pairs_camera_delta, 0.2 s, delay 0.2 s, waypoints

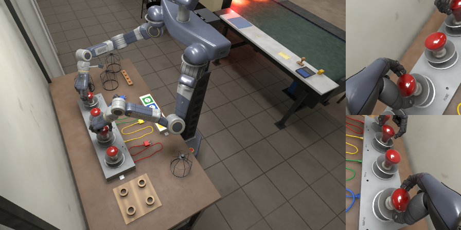R -519 -125 1308, -6 61 79, -11 78 -62, 61, tips 15 8 125, 24 85 125, 6 85 126, -10 40 66, -21 39 59. L -380 80 1155, -6 62 78, 100 -1 8, 61, tips 15 -9 124, 24 -85 126, 6 -84 126, -10 -40 66, -21 -38 59. Base. Camera 1117, 6 -62 -78

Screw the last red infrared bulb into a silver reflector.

R: position x=-1 y=+0 z=+0 rotation rx=+2.4 ry=-28.6 rz=-36.4 grip=+1 thumb thumb_x=+1 thumb_y=+0 thumb_z=+0 index index_x=+0 index_y=+0 index_z=+0 middle middle_x=+0 middle_y=+0 middle_z=+0 ring ring_x=+0 ring_y=+0 ring_z=+0 little little_x=+0 little_y=+0 little_z=-1 | L: position x=+0 y=+0 z=+0 rotation rx=+3.1 ry=-29.0 rz=-36.0 grip=+1 thumb thumb_x=+0 thumb_y=+0 thumb_z=+0 index index_x=+0 index_y=-1 index_z=+0 middle middle_x=+0 middle_y=+1 middle_z=+0 ring ring_x=+0 ring_y=+0 ring_z=+0 little little_x=+0 little_y=+0 little_z=+0 | base forward=+0 left=+0 turn_left=+0.0
